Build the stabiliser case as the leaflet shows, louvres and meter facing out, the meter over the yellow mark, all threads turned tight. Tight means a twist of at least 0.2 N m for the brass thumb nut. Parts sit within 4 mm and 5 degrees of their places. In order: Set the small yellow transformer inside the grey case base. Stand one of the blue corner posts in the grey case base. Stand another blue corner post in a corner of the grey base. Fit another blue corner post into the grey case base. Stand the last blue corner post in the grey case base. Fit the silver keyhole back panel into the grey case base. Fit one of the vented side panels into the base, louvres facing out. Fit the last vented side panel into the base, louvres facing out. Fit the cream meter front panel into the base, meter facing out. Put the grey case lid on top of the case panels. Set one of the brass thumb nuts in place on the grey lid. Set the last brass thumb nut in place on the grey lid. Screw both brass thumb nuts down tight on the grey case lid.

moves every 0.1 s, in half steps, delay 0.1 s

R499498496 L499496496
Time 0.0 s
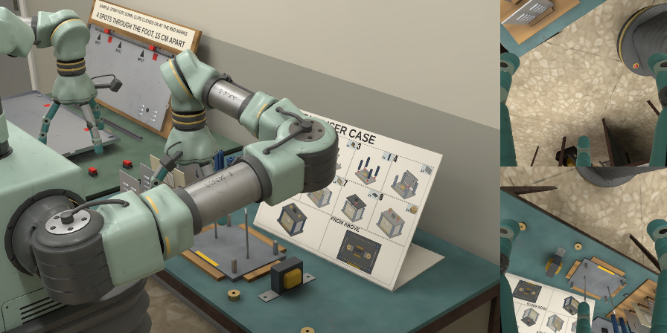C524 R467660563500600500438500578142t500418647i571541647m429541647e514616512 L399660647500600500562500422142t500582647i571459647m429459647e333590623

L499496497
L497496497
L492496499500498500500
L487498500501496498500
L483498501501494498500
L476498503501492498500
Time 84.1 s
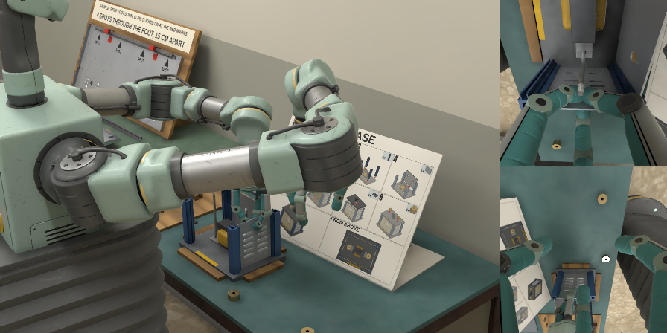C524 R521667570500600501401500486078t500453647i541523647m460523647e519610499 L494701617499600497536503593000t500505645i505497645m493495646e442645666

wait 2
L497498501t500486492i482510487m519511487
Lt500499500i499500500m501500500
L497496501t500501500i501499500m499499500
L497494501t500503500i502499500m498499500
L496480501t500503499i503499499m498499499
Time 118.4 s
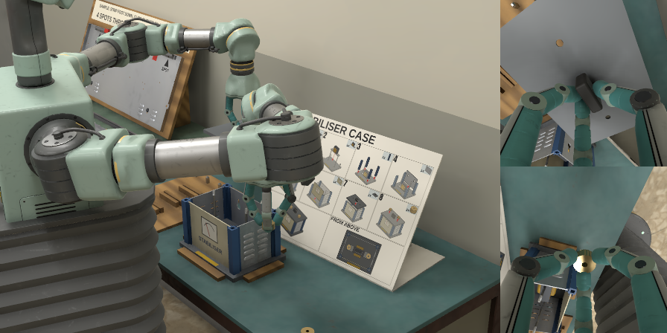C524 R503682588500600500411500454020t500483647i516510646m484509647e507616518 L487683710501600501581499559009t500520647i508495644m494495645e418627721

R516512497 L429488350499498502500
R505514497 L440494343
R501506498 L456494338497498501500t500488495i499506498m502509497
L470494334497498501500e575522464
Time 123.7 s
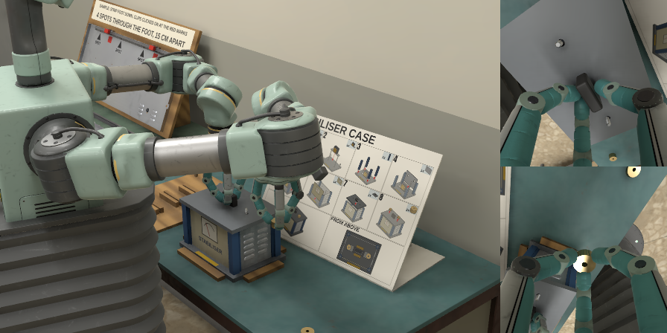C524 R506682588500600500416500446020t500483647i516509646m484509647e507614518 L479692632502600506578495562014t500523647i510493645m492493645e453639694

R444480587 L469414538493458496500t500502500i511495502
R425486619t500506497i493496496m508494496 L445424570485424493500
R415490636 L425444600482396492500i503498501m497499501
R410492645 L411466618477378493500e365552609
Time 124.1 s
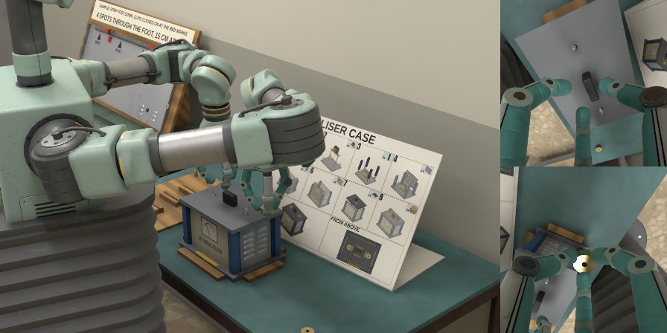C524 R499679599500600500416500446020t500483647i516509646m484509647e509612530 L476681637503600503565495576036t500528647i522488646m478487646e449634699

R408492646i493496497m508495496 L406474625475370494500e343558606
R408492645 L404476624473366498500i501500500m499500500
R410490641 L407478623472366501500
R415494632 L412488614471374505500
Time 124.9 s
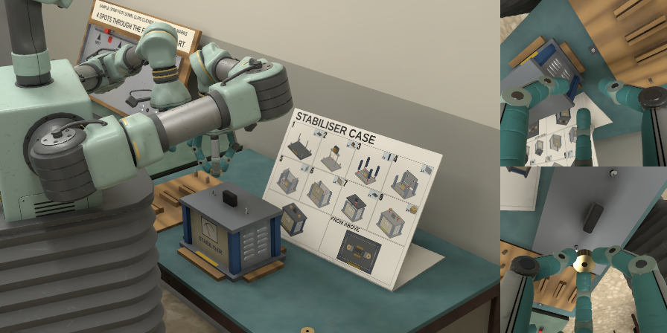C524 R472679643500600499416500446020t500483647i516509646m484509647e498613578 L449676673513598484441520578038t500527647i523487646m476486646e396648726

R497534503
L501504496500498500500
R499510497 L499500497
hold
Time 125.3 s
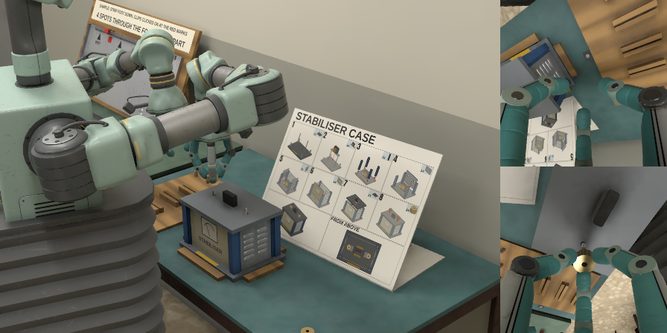C524 R471684646500600500416500446020t500483647i516509646m484509647e497617581 L448680675512598484435520573038t500527647i523487646m476486646e391650726

hold
hold
hold
hold
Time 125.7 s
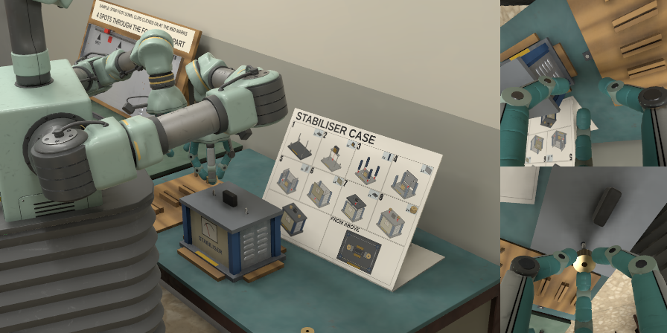C524 R471685646500600500416500446020t500483647i516509646m484509647e497617581 L447680676513598484434521572038t500527647i523487646m476486646e391650726

hold
hold
R498496493 L499496496
hold
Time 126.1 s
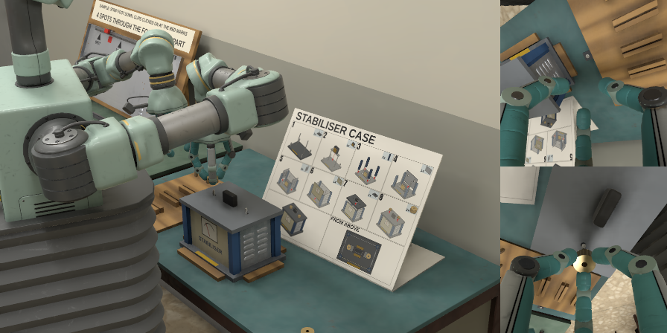C524 R471685646500600500416500446020t500483647i516509646m484509647e497617581 L448680675513598484434521573038t500527647i523487646m476486646e391650726

R500496494
hold
L499498496
hold
hold
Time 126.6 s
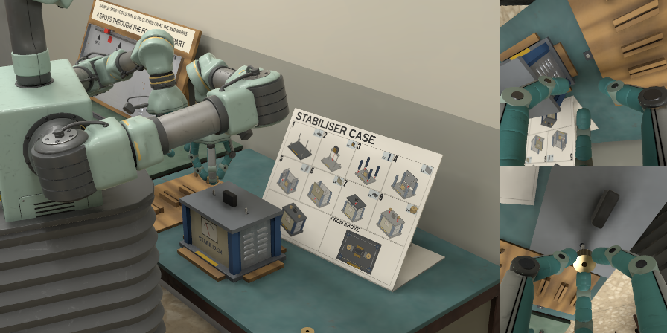C524 R471685645500600500416500446020t500483647i516509646m484509647e498617581 L448680675513598484434521573038t500527647i523487646m476486646e391650726

R499500497
R499504497
R499510497
R498512499
R500514500502498501500
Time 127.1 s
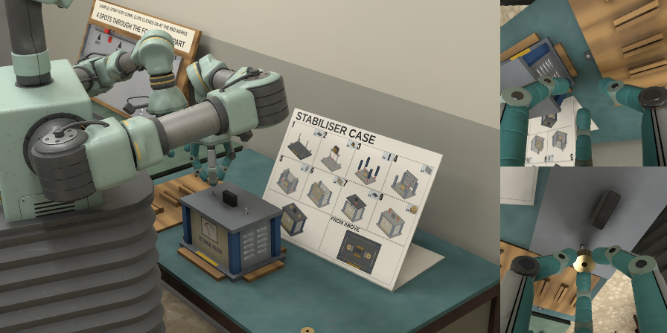C524 R471686645500600500416500446020t500483647i516509646m484509647e498618581 L448680675513598484434521573038t500527647i523487646m476486646e391650726

R500512500
R501512498
R499512497502500501500
R499512497
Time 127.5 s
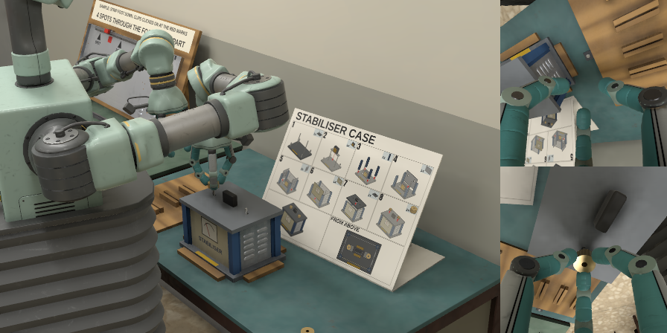C524 R471688646500600501416500445020t500483647i516509646m484509647e498620581 L448680675513598484434521573038t500527647i523487646m476486646e391650726

R499514497
R499512497
R499512497
R499512497
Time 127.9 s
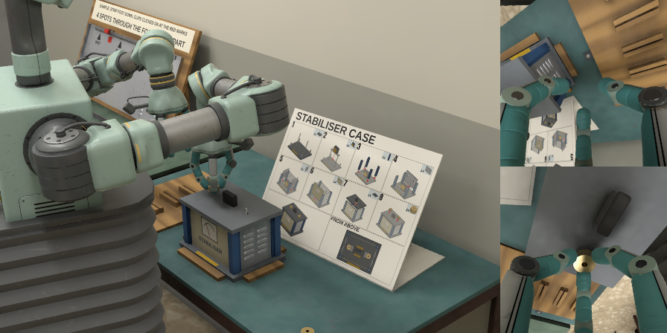C524 R471691646500600501416500445020t500483647i516509646m484509647e498622581 L448680675513598484434521573038t500527647i523487646m476486646e391650726

R499514497
R499510497
R499506497
R499496497t499508497i491494496m510493495
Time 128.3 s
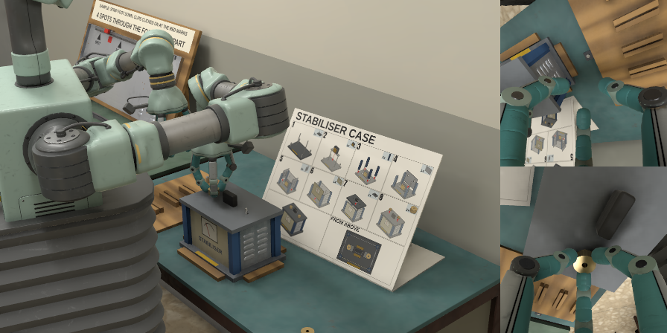C524 R471693646500600501416501445020t500483646i516510646m484509647e498623581 L448680675513598484434521573038t500527647i523487646m476486646e391650726

hold
hold
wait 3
Rt500505498i494496497m507496497
R499496496t500501499i499499499m502499499
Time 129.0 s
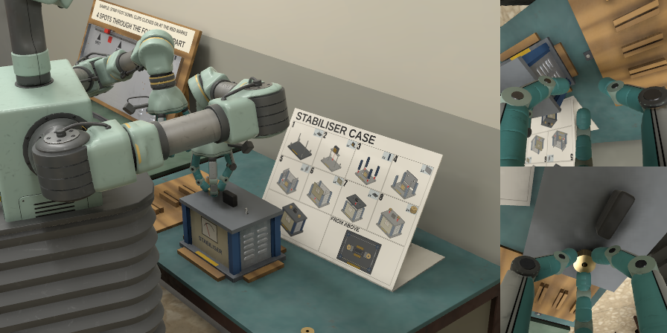C524 R471692646500600501416500445022t500482647i517510646m484510647e498623581 L448680675513598484434521573038t500527647i523487646m476486646e391650726

Rt500499500i501501500m499500500
R499492496t500498500i502501500m498501500 L499494497
R499478496t500497500i503502500m497502500 L499480496
R500458494t500494500i505503500m496502500 L504464489
R509430478t500490500i507504501m493504500 L524450466
R521414454 L546452437
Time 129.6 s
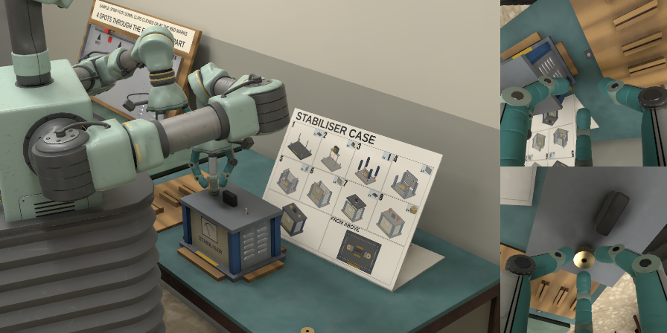C524 R472689646500600501416500445031t500478647i521512646m480512647e498621580 L448677675513598484434521573038t500527647i523487646m476486646e393649726

R540434416499498502500i503502500 L572474408
R555472383499496502500 L587506388
R566514362 L595534378500502500500
R569538354500496500500 L591550383501502498500
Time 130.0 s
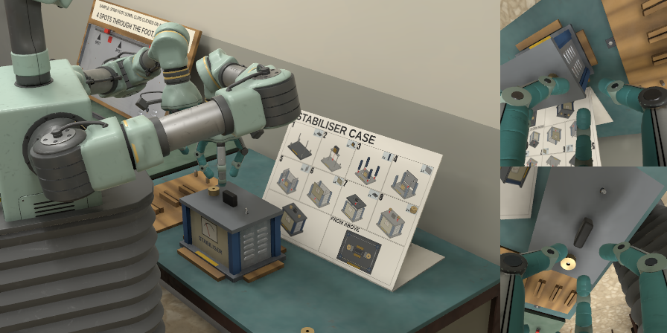C524 R478680633499600501417500444042t500471647i525514647m475515647e503614569 L459674661512598484434520573038t500527647i523487646m476486646e413649721

R569550354498496499500 L570566409
R566552356498496499500 L545574439
R566552356498496499500 L521570469
R566552356498496499500 L507556485
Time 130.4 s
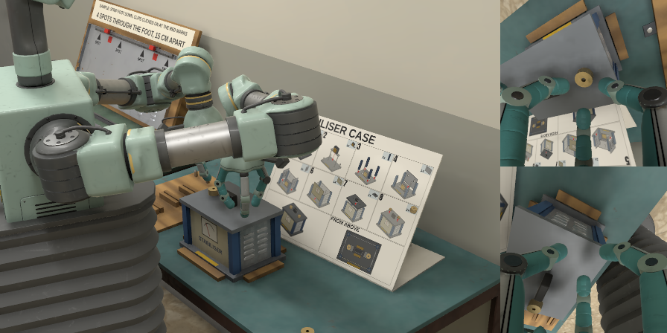C524 R490688610499600501418500443042t500471647i525514646m475515647e509617546 L471685647512598484435520573038t500527647i523487646m476486646e430656710

R566552356498496499500 L499534496
R569554354498496499500
R569554354498496499500 L498504499
R569554354500496500500
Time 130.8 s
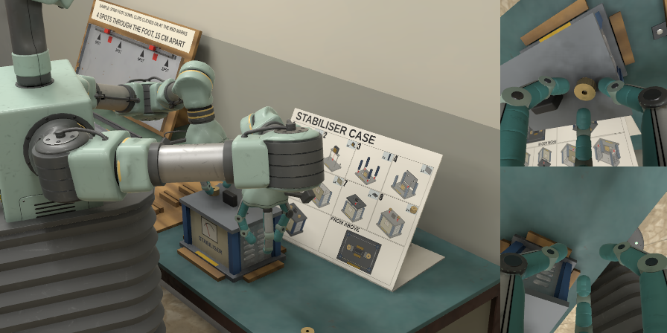C524 R501697587499600500419500441042t500471647i525514646m475515647e509621521 L471691646513598484435521573038t500527647i523487646m476486646e428661709

R568552356500496500500
R567554360501496498500
R560566375499496497500
R549578396
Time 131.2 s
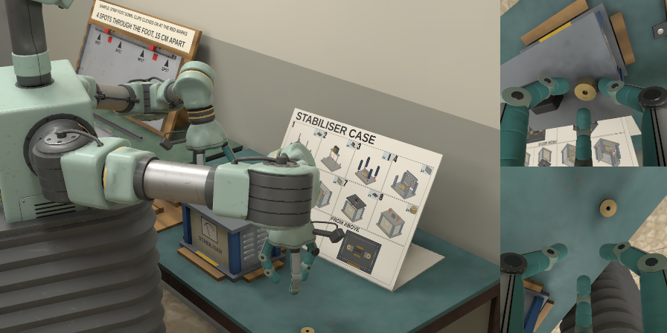C524 R512706564499600501421500439042t500471647i525514646m475515647e503625499 L471691646513598484435521573038t500527647i523487646m476486646e428662709

R531578432498498499500
R516566465
R504542487
hold
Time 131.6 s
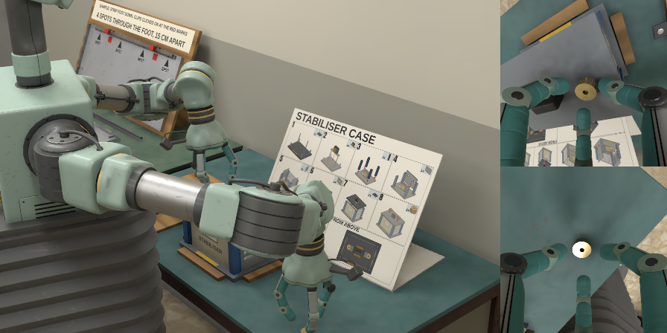C524 R518718553499600500421500438042t500471647i525515646m475515647e498631491 L472691646513598484435521573038t500527647i523487646m476486646e428662709

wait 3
R497498501
hold
R496498505 L497498503
hold
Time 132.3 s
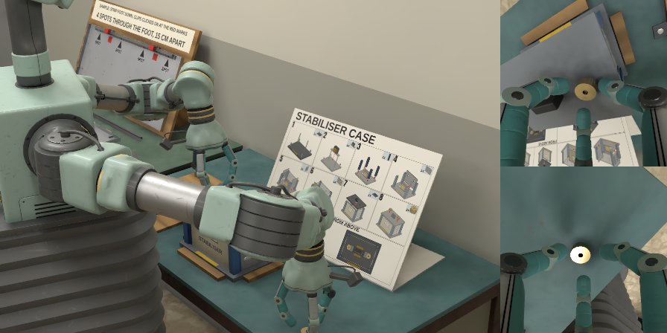C524 R518720553500600500422500438042t500471647i525515646m475515647e498633491 L471691646513598484435521573038t500527647i523487646m476486646e428661709

hold
hold
hold
R499508502 L496504499t500498499
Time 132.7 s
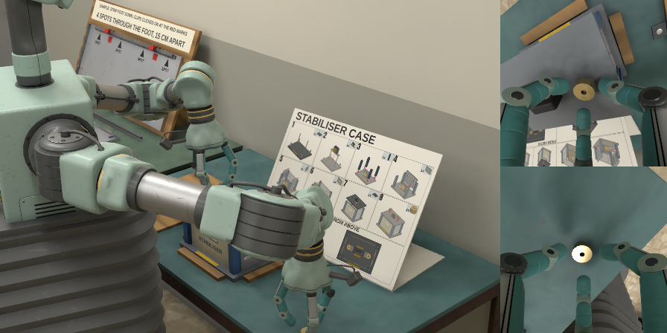C524 R518720553500600500422500438042t500471647i525515646m475515647e498633491 L471691646513598484435521573038t500527647i523487646m476486646e428661709

R499516502 L494508500t500495498i495502498m505503498
R499524502 Lt500497500i498501500m502501500
R499524502 Lt500498499i497501499m503502499
R497518501 Lt500496499i494503498m506503498
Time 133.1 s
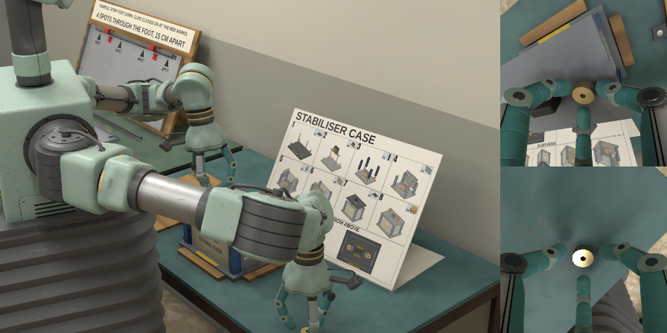C524 R518723553500600500422500438042t500471647i525515646m475515647e499634492 L471692646513598484435521573032t500524646i521488646m479488646e427662709

L496498499t500499500i499500500m501500500
Lt500497499i497502499m503502499
Lt500503501i503498502m497498502
hold
hold
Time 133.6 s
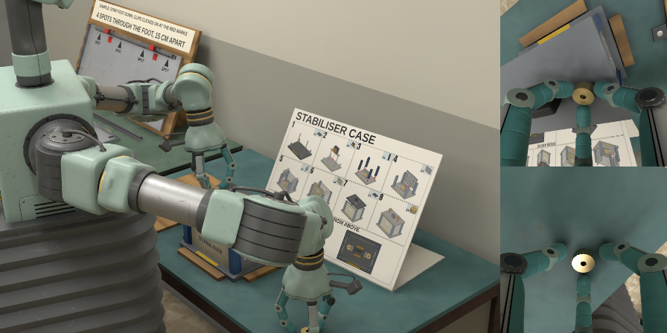C524 R518725554500600500421500438042t500471647i525515646m475515647e499636492 L471693646513598484435521573026t500522645i518489645m482489645e427662709

Rt500506500i496497500m505497500 Lt500501501
hold
R498498499t500506499m505497499 Li501500500
Rt500506499i496498500m505497499
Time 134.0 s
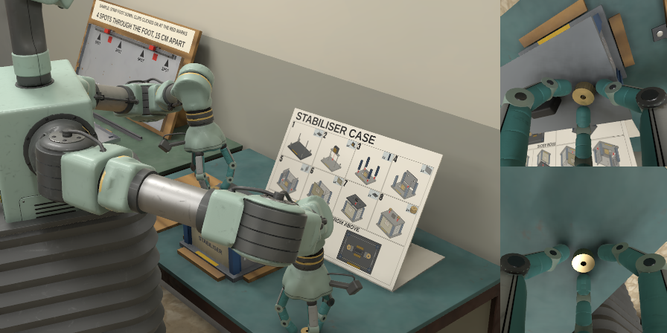C524 R518725554500600500421500438035t500475647i522513647m478513647e499636492 L471693646513598484435521573032t500524647i520488646m479488646e427662709

Rt500505500i496498500m505497500
Rt500504500i496498500
Rt500504500i496498500m504498500
Rt500501500i496498500
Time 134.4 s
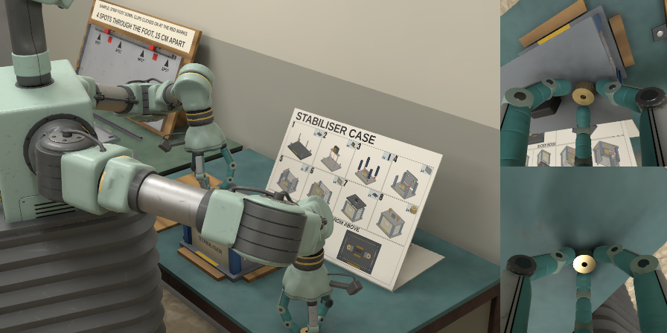C524 R518725554500600500422500438024t500481647i518511647m483510647e499636492 L471693646513598484435521573033t500524647i521488646m479488647e427662709

Rt500502499i497498498m504498498
Rt500506497i493496496m508495496
Rt500509496i489494494m512493494
hold
R497488501
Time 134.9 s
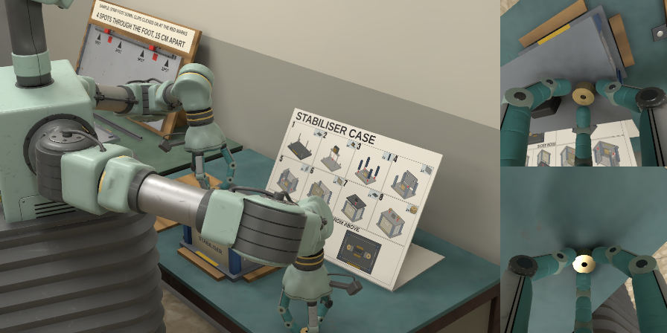C524 R518725553500600500421500438021t500482646i517510646m484509647e499636492 L471693646513598484435521573033t500524647i521488646m479488647e427662709

R497470501
R494442513501494498500
R486414531501488498500e510450514
R472398560500476500500
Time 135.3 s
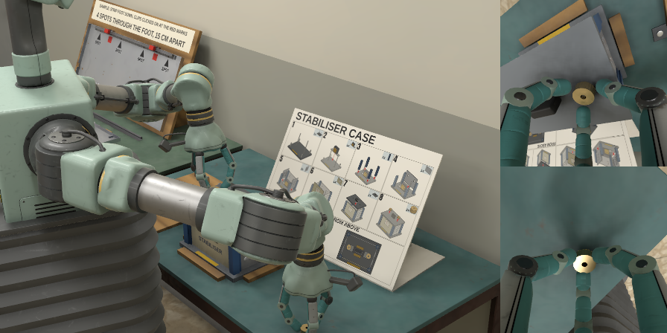C524 R518722554500600500422500438021t500482646i517510646m484509646e499634492 L471693646513598484435521573033t500524647i521488646m479488647e427662709

R459398592498466499500
R447406617498456499500
R442412631498450499500
R439416636500448500500
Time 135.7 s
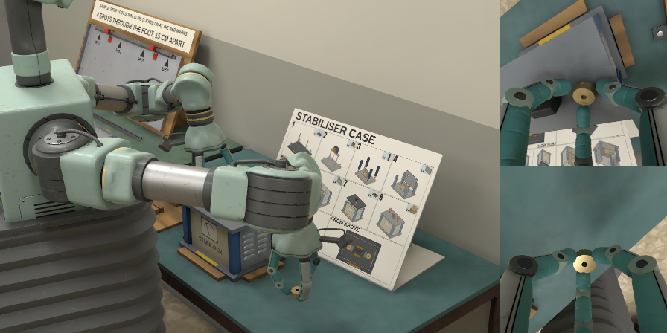C524 R513706566501600500433500426021t500482646i517510646m484509646e503625500 L471692646513598484435521573033t500524647i521488646m479488647e427662709

R439416636500448500500
R439416634499448502500
R439416634500448500500
R439416636500448500500
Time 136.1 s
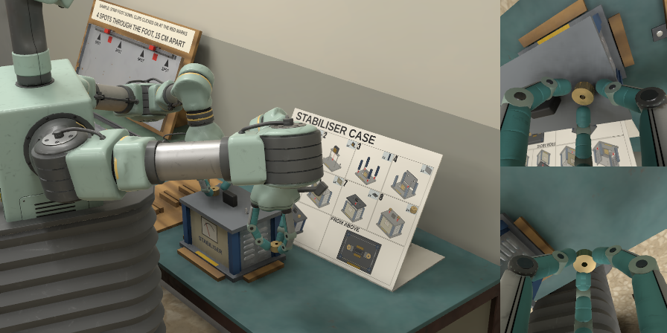C524 R504693588501600500457500410021t500482646i517510646m484509646e508617520 L471693646513598484435521573033t500524647i521488646m479488647e427662709

R439416636500448500500
R440430630500450500500
R446456619500454500500
R457490593502464501500
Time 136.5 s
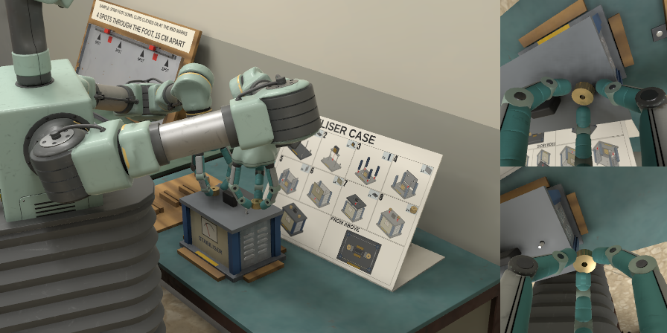C524 R494680610501600499484499401021t500482646i517510646m484509646e508607542 L471693646513598484435521573033t500524647i521488646m479488647e427662709

R472520558502478501500i490494495m511495495
R487536525
R496538505
R499528497
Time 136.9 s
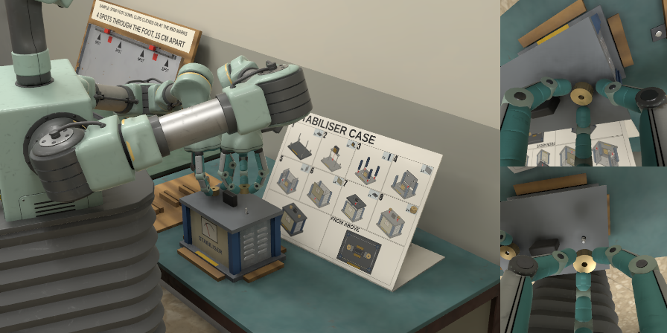C524 R489681622501600499500499400021t500482646i517510646m485509646e506608556 L470693647513598484435521573033t500524647i521488646m479488647e427662709

hold
hold
hold
R499498497
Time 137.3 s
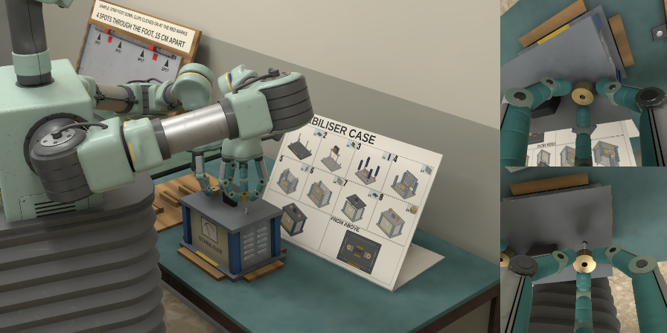C524 R489685622500600500500500400021t500482646i517509646m485509646e506610556 L471693646513598484435521573033t500524647i521488646m479488647e427662709

hold
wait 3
R500496494
hold
hold
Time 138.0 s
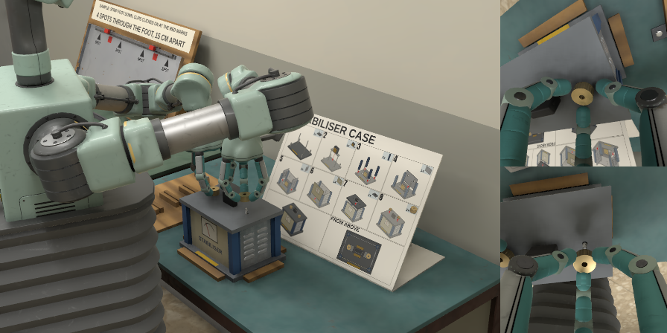C524 R489685622501600500500500400021t500482646i517509646m485509646e506611556 L471693646513598484435521573033t500524647i521488646m479488647e427662709

R497498495
hold
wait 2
R499500497
R501504498
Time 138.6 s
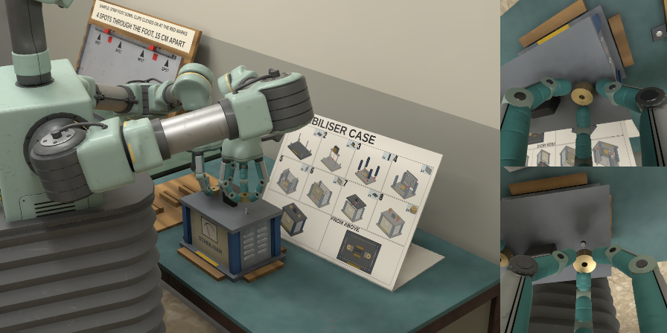C524 R489685622501600500500500400021t500482646i517509646m485509646e506611555 L471693646513598484435521573033t500524647i521488646m479488647e427662709

R500508500499500502500
R500510500
R498512499
R500512500502500501500
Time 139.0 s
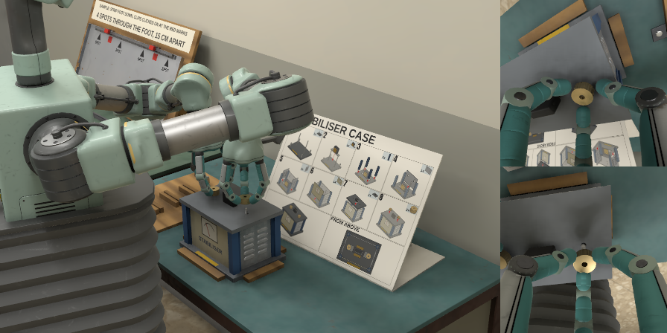C524 R489687622500600499500499400021t500482646i517509646m485509646e506612556 L471693646513598484435521573033t500524647i521488646m479488647e427662709

R500514500
R501512498
R499512497
R499512497
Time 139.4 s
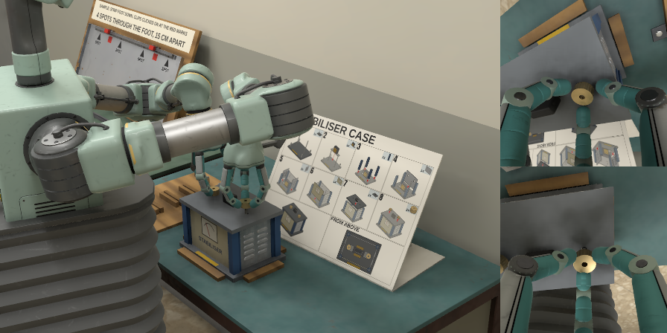C524 R489689622500600500500500400021t500482646i517509646m485509646e507613556 L471693646513598484435521573033t500524647i521488646m479488647e427662709

R499514497
R499514497
R499514497
R497512497
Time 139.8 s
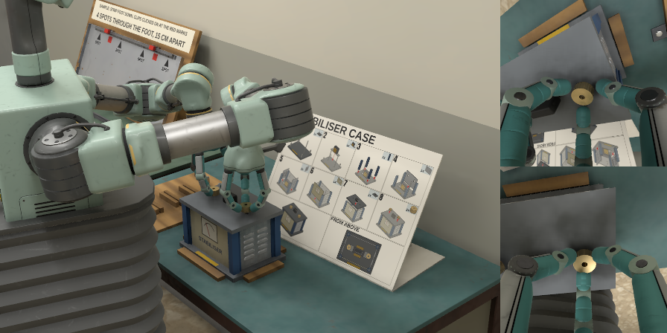C524 R489692622500600500500500400021t500482646i517509646m485509646e507615556 L471693646513598484435521573033t500524647i521488646m479488647e427662709

R497510497
hold
R499498497
hold
hold
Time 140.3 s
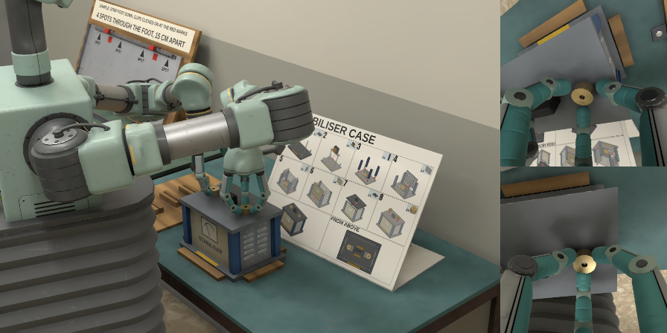C524 R489693622500600500500500400021t500482646i517509646m485509646e507616556 L470693646513598484435521573033t500524647i521488646m479488647e427662709

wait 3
R499498496504510506500 L499498496t500498500i499501500m501501500
R499498496510524509500 Lt500495500i496502500m504503500
R500498494513540513500 L502498494501506498500t500495500
R500498494514552515500 L501498496503518497500t500495500i496502500m504503500
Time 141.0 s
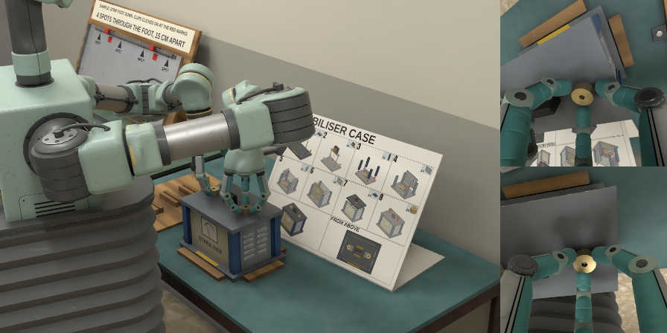C524 R489693622498600502496502400021t500482646i517509646m485509646e508617555 L471693646513598484435521573030t500522647i520488646m480488647e427662709

R500500494513562519500 L499498496509556492500t500495500i496502500m504502500
R500500494512572521500 L499498497513594485500t500499500i496503500m504502500
R499500496505594523500t500507497i490498496m507494496 L499498497517626480500t500497499i498502499m503501499
R499500496498616525500t500508496i489498496m508493495 L499498497518640477500t500494497i495504497m507503496
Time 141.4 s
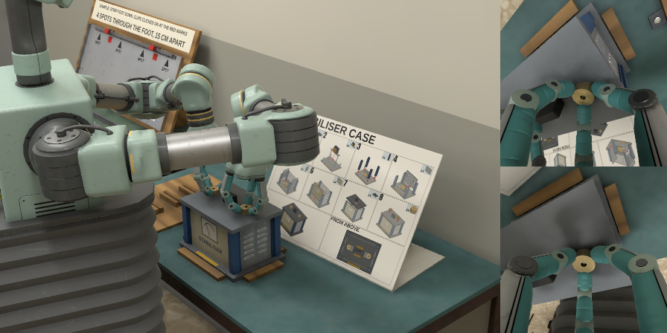C524 R489693622491599511465507407021t500482646i518508645m486510646e509623547 L471693646513598484455520587022t500519648i517490647m483491647e428660710

R499500497490632524500 L499498497520644477500t500490496i491506495m511505494
R497500497486640525500m509493495 L499498497521644475500t500490496i490507495m512506494
R497498497484642524500 L498496499521646475500
R497498497481644525500 L499496497518646477500
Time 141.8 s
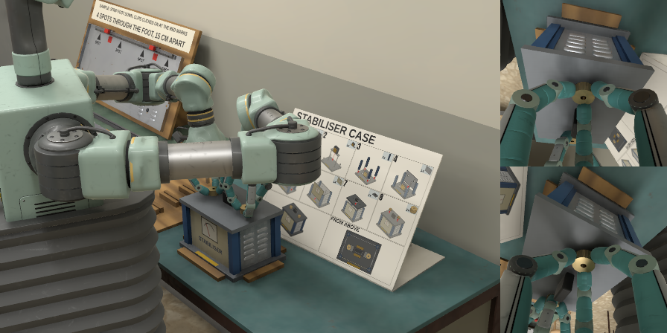C524 R490693622487598516414497449021t500482646i517508645m485510647e510630544 L471693646513598484531511594020t500518647i516490646m484492646e428652713

R497498497481644525500 L499496497520646477500
R496498499481644525500m510492494 L499498497520646477500
R494498498481644525500 L498498499519646475500
R494498498481644525500 L498498499519646475500
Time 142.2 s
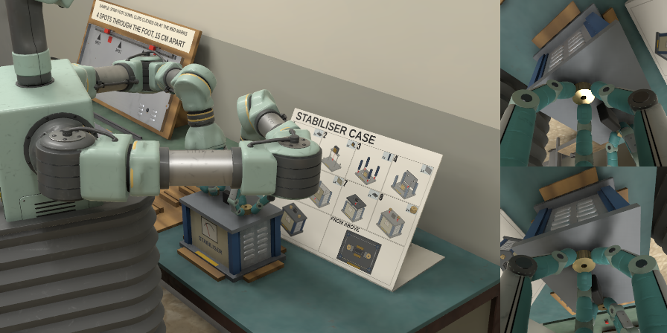C524 R490693622487598517405483526021t500482646i516509646m485510647e510635543 L471693646512598484590496543020t500518647i515490646m484492646e428644714

R494498498481644525500 L498498499519646475500
R496500499479642525500 L499498497521646475500
R496500499479642525500m510491494 L499498497521646475500
R496500499482636523500 L499498497520646477500t500491495i493507496m512504494
